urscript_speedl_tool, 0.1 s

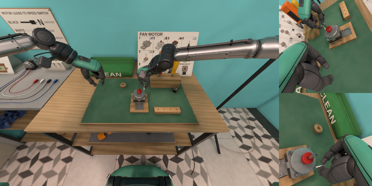R 23 345 373, 7 100 4, -68 1 73, 0, tips 15 34 124, 16 55 125, 6 43 72, -10 40 64, -22 39 57. L -199 299 337, 0 100 0, -97 0 -26, 7, tips 15 -31 125, 16 -62 126, 7 -44 74, -10 -40 66, -22 -39 60. Base. Head 0 39. Camera 453, 0 74 67, 100 0 0

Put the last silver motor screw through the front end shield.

speedl(in_tool([-0.003, -0.002, 0.029, 0.00, -0.12, 0.00]), a=5) # right
rq_move(254) # right
set_thumb([0.000, 0.000, 0.000]) # right
set_index([0.000, 0.000, 0.000]) # right
set_middle([0.000, 0.000, 0.000]) # right
set_ring([0.000, 0.000, 0.000]) # right
set_little([0.000, 0.000, 0.000]) # right
speedl(in_tool([0.000, 0.000, 0.000, 0.00, 0.00, 0.00]), a=5) # left
rq_move(237) # left
set_thumb([0.000, 0.000, 0.000]) # left
set_index([0.000, 0.000, 0.000]) # left
set_middle([0.000, 0.000, 0.000]) # left
set_ring([0.000, 0.000, 0.000]) # left
set_little([0.000, 0.000, 0.000]) # left
set_base([0.000, 0.000, 0.00])
set_head([0.00, 0.00])
